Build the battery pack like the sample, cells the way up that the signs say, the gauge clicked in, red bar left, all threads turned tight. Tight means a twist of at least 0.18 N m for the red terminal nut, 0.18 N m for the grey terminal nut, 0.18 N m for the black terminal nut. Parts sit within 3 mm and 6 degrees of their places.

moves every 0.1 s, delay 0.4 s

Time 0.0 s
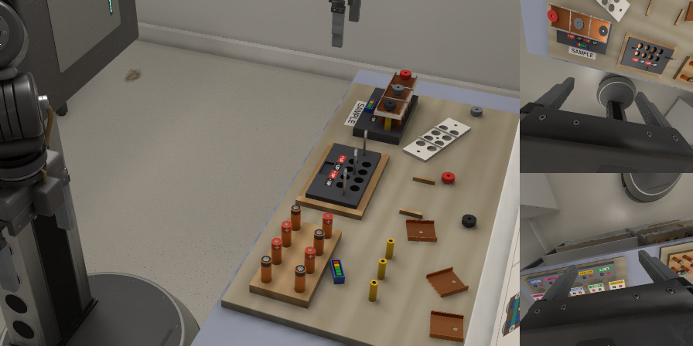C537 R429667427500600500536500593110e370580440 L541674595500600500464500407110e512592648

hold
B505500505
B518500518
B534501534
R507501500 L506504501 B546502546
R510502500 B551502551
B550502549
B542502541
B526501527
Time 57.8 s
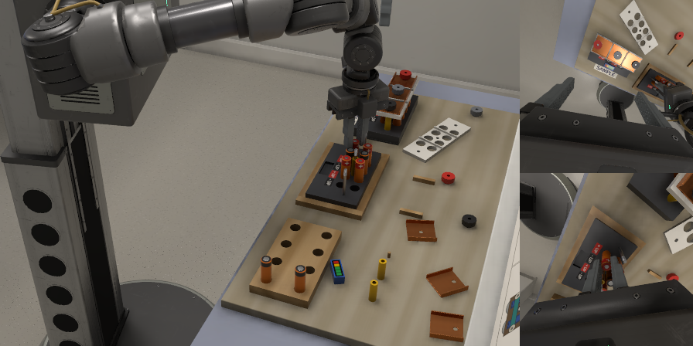C537 R546720565499600500592501540017e518621518 L564674619500600500484500401110e524592664

R499501500500500500506
hold
R500500500
R500493500
R500481499
R498468492500501500500
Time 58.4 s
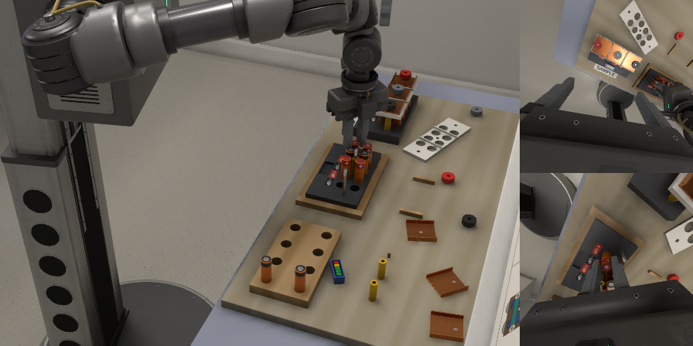C537 R546721565500600500592500540026e518622518 L564674619500600500484500401110e524592664

R494459479500502500500
R487461463500503500509
R483470449500504500500
R480483440500505501500
R479494436500505501500
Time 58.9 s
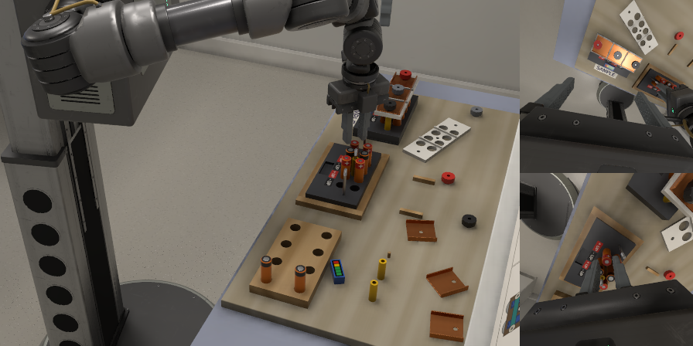C537 R546715564500600500592500539023e518617516 L564674619500600500484500401110e524592664

R479501436500505501500
R478505436500505500500e483497440
R478507436500506500500
R478508436500506500500
R479508436500506501500
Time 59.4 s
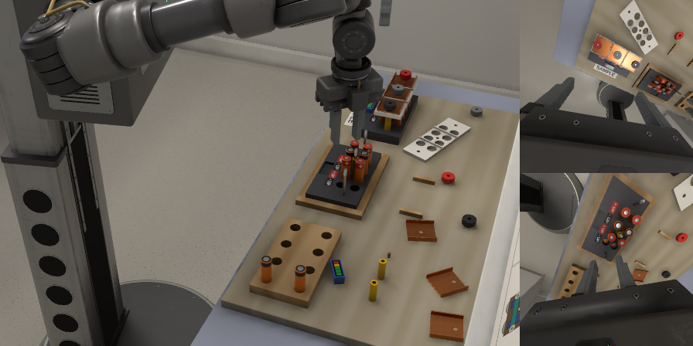C537 R537702540500600500594500533032e513606490 L564674618500600500484500401110e524592664

R479507436499505501500
R479507437499505500500e466504449
R478507437499505500500e462505450
R480509442500505500500e462513453
R482512449500504500500e465521458
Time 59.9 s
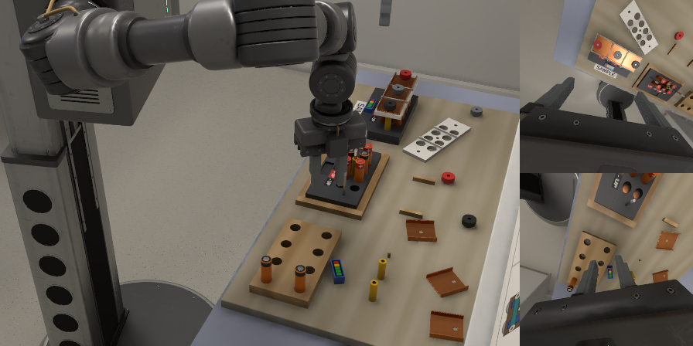C537 R527706509500600500597500524032e503607461 L564674618500600500484500401110e524592664

R488515462500503500500e475522470
R493516479
R498513492
hold
hold
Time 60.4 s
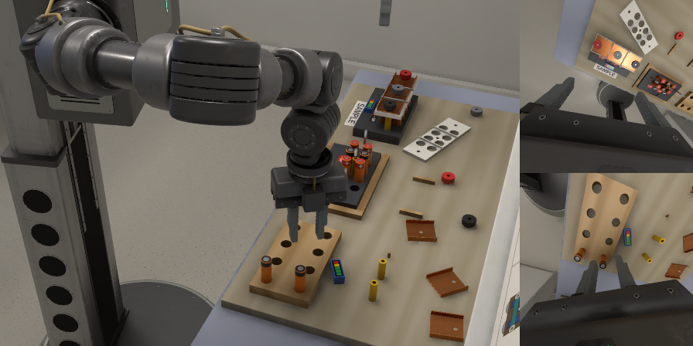C537 R517710480500600500599500516032e485612437 L564674618500600500484500401110e524592664

hold
hold
R500508500
R501516501
R501519501
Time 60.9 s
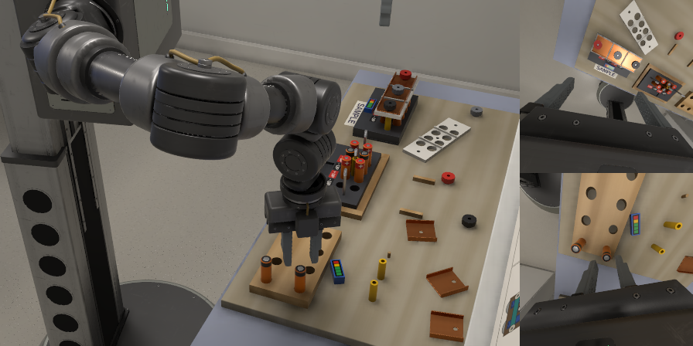C537 R515715475500600500599500515032e482617433 L564674619500600500484500401110e524592664

R501515500500500500482
R500509500e502509500
Re500507499
hold
R500501500
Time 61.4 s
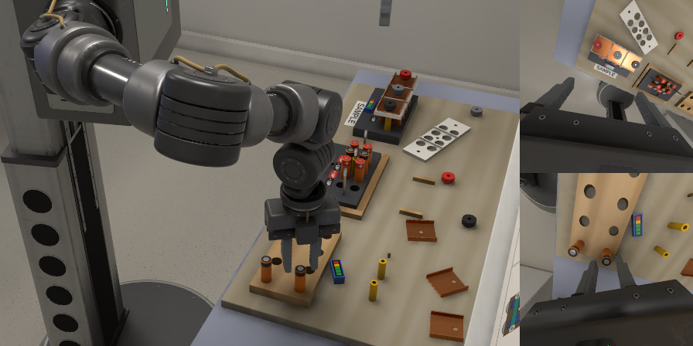C537 R515719475500600500599500515032e483620433 L564674619500600500484500401110e524592664

R500501500500500500495
hold
hold
hold
hold
R500489500
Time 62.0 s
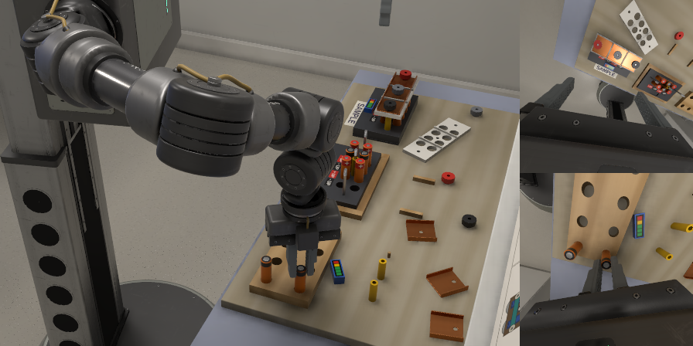C537 R515722475500600500599500515017e483623433 L564674619500600500484500401110e524592664

R501478502
R505470511
R510471524
R516474540
R522478552e535481541
R526480559e538482548
R526481561e535484550
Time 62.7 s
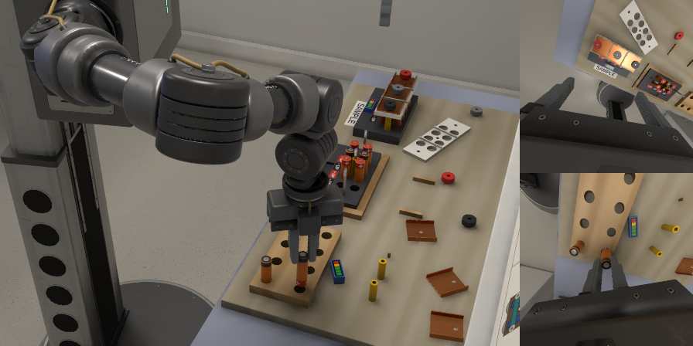C537 R516714477500600500599500515017e483618433 L564673618500600500484500401110e524592664

R525480561e531486552
R524480560e527487553
R525481559e524488554
R525484560
R525494558
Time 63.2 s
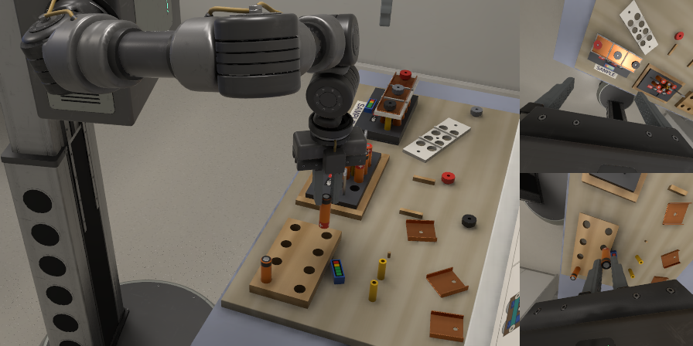C537 R528703503500600500599500515017e498610452 L564674619500600500484500401110e524592664

R523507554
R518525542
R512537528
R506539514
R502532505
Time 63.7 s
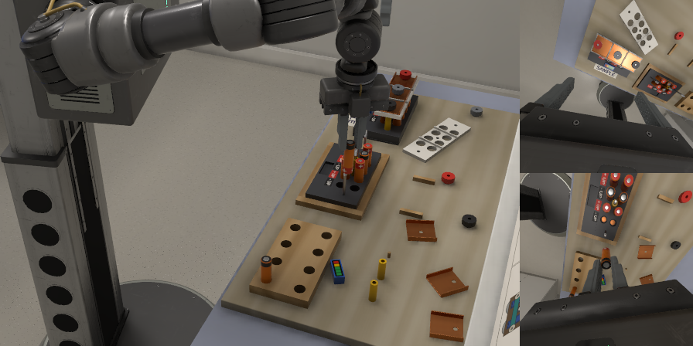C537 R540697532499600500599501515017e510605479 L564674619500600500484500401110e524592664

R500520500
R499511499
R500505500
R500504500
hold
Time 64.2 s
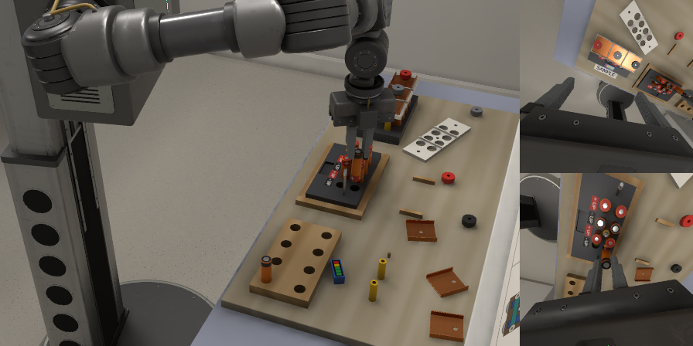C537 R544712542500600500599500515017e517616493 L564674618500600500484500401110e524592664

hold
hold
R500501499
R500503499
R500505499
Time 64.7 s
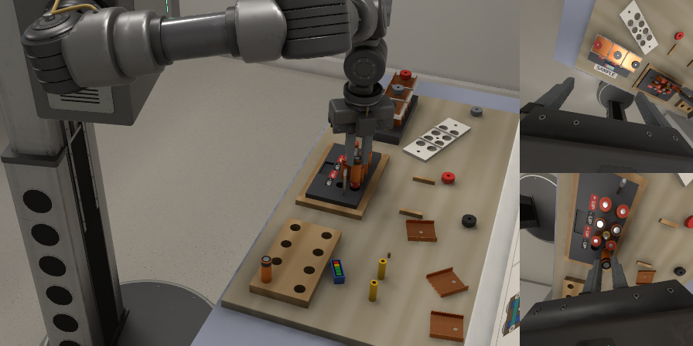C537 R545715542500600500599500515017e518619493 L564674618500600500484500401110e524592664

R500507500
R500510500
R500512500
R500510500
R500507500
hold
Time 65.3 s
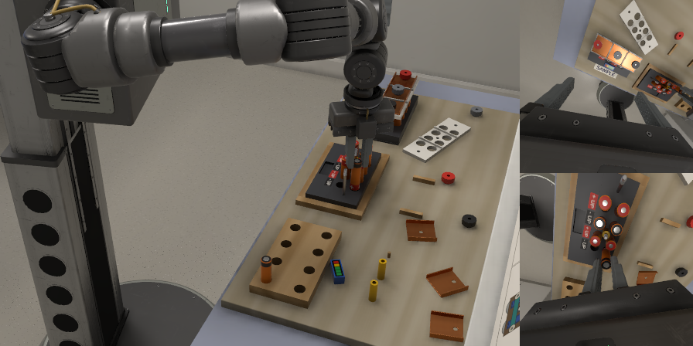C537 R545716542500600500599500515017e518620493 L564674618500600500484500401110e524592664

R499501500
hold
hold
hold
R500500500501500500510
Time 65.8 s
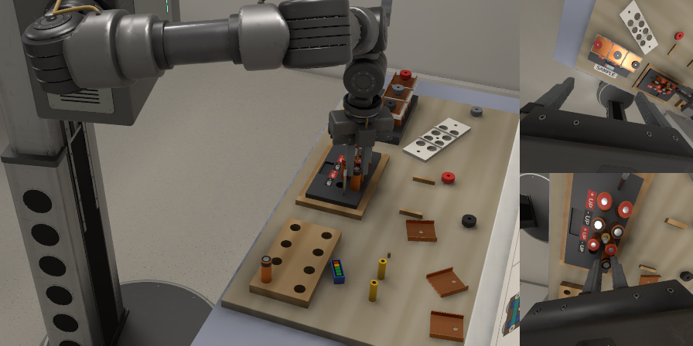C537 R545721542500600500599500515017e518623494 L564674618500600500484500401110e524592664

R500500500501500500506
hold
hold
R500493500
R499479499
R494468491500503500509
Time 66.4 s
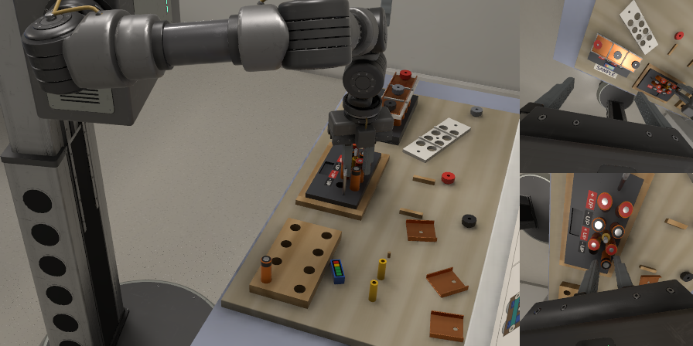C537 R545721542500600501599500515024e518624493 L564674618500600500484500401110e524592664

R485465479499508500500
R474473463499513500500e486478459
R466486450500518500500e482487446
R460498441500521500500e478496437
R458503439500522501500e474501436
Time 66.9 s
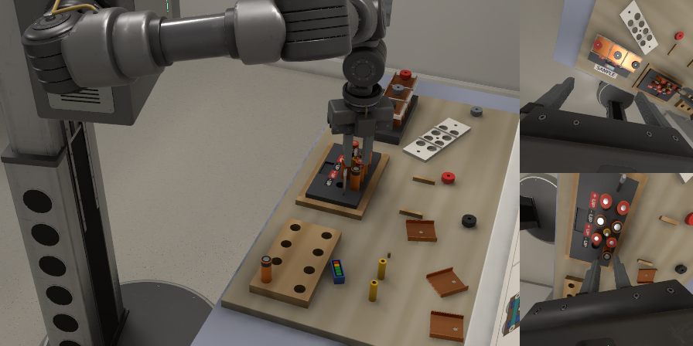C537 R543712540500600501599500513023e517619491 L564674619500600500484500401110e524592664

R457503439500522501500e469502438
R457503440500522501500
R457503440500522500500
R457503439500522501500
R461504444500521501500
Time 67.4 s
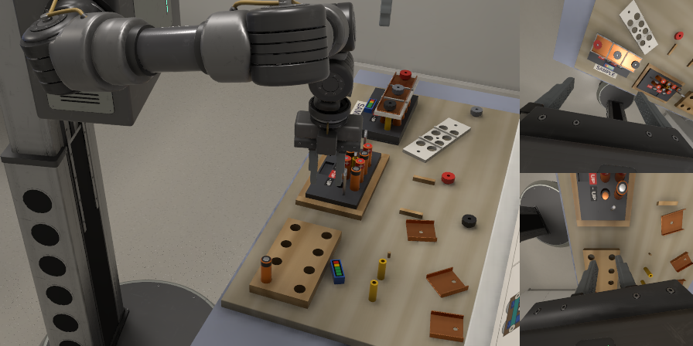C537 R526708515500600500598500481032e508613466 L564674618500600500484500401110e524592664

R467507453499517501500e458507459
R476511466499512501500e470507474
R487515482499507500500e486510487
R495514494
R499509499
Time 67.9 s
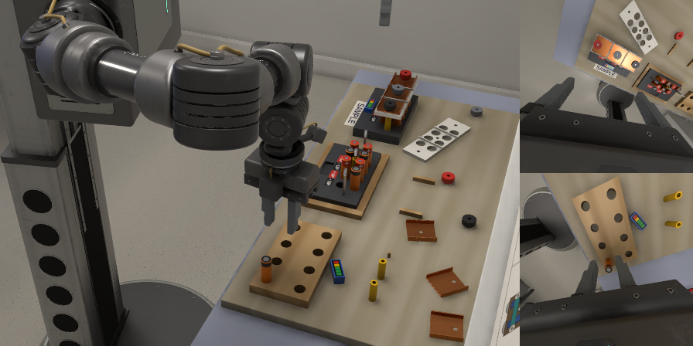C537 R506710487500600501585500447032e487616437 L564673618500600500484500401110e524592664

hold
hold
hold
R500507500
R501515500
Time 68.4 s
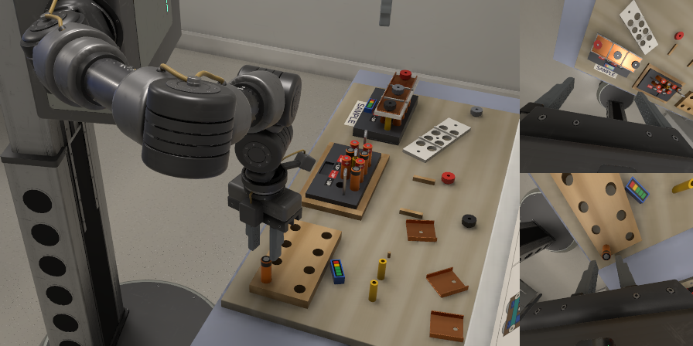C537 R501715480500600500580500440032e479621430 L564674619500600500484500401110e524592664

R501518499
R500515499500500500482
R499509500
hold
hold
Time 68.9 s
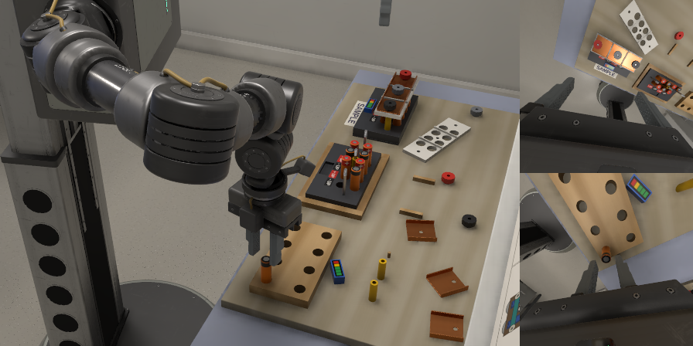C537 R501719480500600500580500440032e480623430 L564674619500600500484500401110e524592664

R500500500500500500494
hold
hold
hold
hold
R500488500
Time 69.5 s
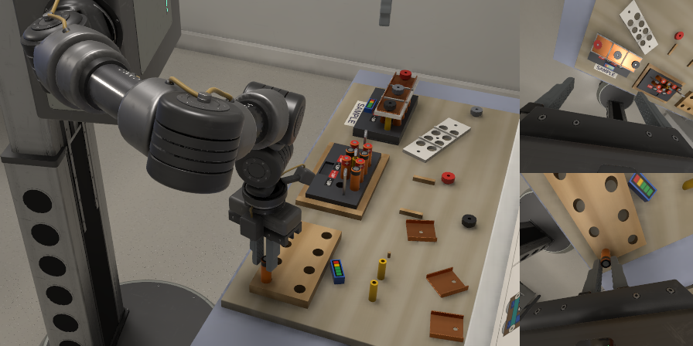C537 R501722480500600500580500440017e481626430 L564674619500600500484500401110e524592664

R501477502
R507470511500503500500
R512472523500505500500
R521475538500509500500e531476533
R528478550500511500500e540478545
R532480556500513500500e541479550
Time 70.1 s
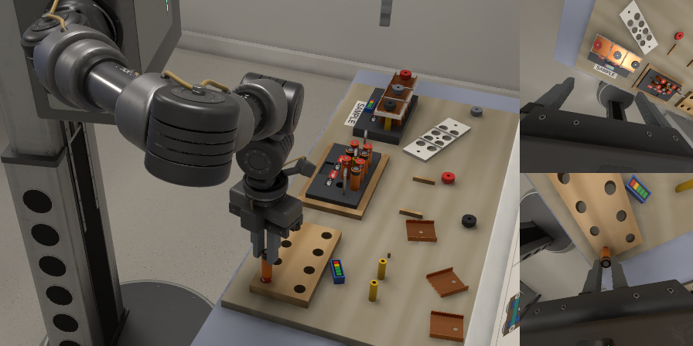C537 R501716480500600500580500440017e480623430 L564674618500600500484500401110e524592664

R532481558500513500500e538483553
R531481558501513500500e533485554
R531481557501513500500e528485554
R532481557500513499500e525487555
R531483557500513499500e522492555
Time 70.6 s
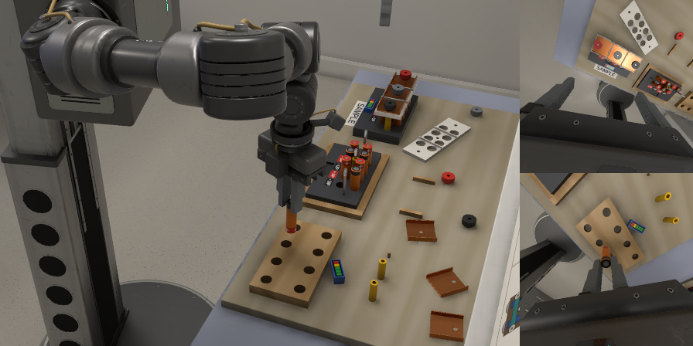C537 R513705501500600499569500427017e494613446 L564674619500600500484500401110e524592664

R530493556500513500500e521500555
R528506553500512500500e519508553
R522525540500510499500
R516538527500507499500
R508539513
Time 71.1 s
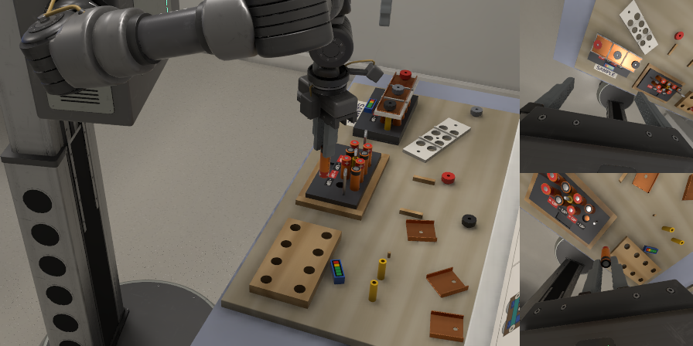C537 R529696529500600500551500414017e508606473 L564674618500600500484500401110e524592664

R503532505
R501521500
R500512500
R500506500
R499504500
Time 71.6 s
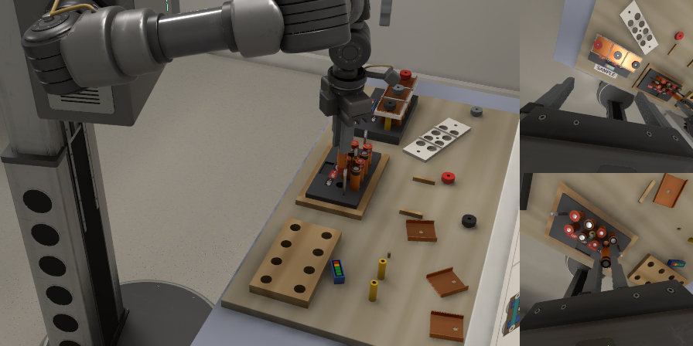C537 R537710544499600499540500408017e516615492 L564674619500600500484500401110e524592664

hold
hold
hold
R500502499
R500504499
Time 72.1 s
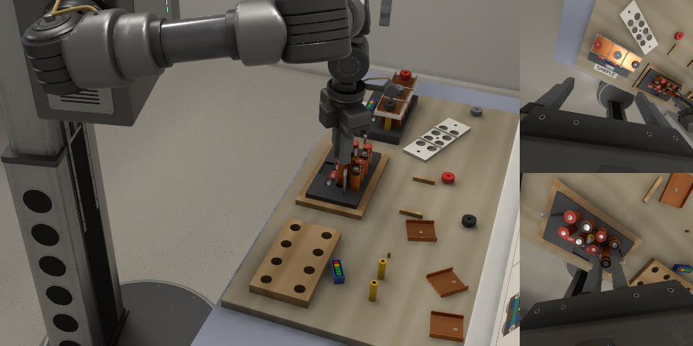C537 R537715544500600500540500408017e518620493 L564674619500600500484500401110e524592664

R500505499
R500506499
R500509500
R499512500
R499511500
R500507500
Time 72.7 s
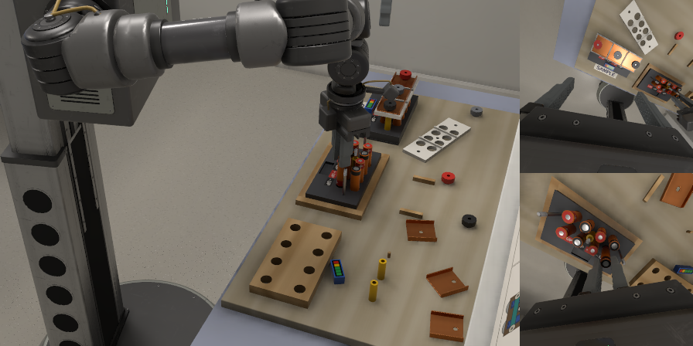C537 R537716544500600500540500408017e518621492 L564674619500600500484500401110e524592664

R500503500
hold
hold
R500500500500500500510
R500500500500500500506
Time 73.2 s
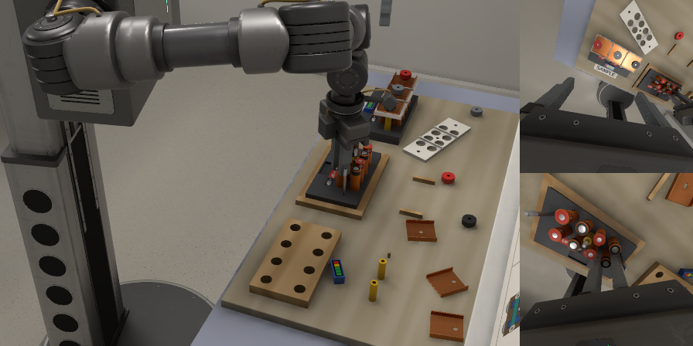C537 R537721544500600500540500408017e518625493 L564674619500600500484500401110e524592664

hold
hold
R500494500
R500482500
R500471499
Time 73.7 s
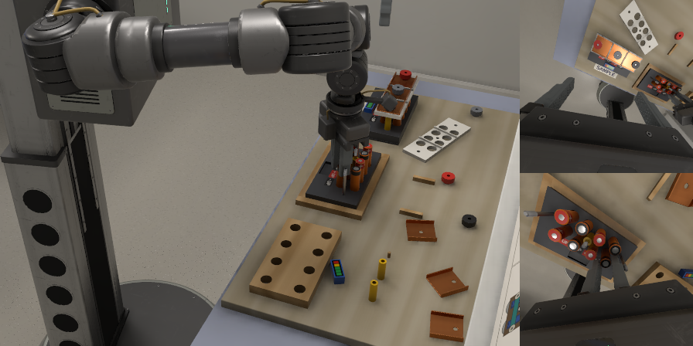C537 R537721544500600499540500408026e518625493 L564674619500600500484500401110e524592664

R500465498
R502471490500499501504
R505484477500497501500e493484480
R509499462500495500500
R512507448500493500500
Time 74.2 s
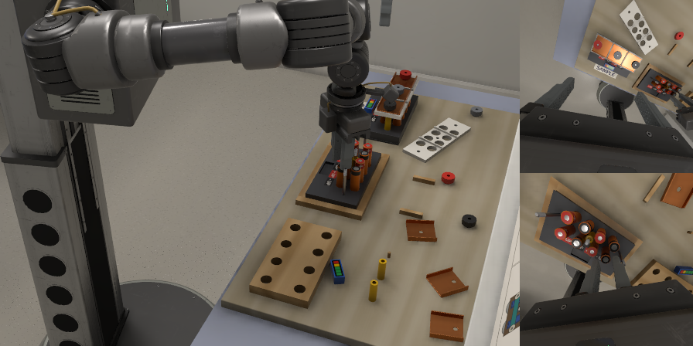C537 R537715544500600500540500408023e518621492 L564674618500600500484500401110e524592664

R514510440500493500500
R515511435500492500500
R515511436500492500500
R515511435500492500500
R514510440500492500500
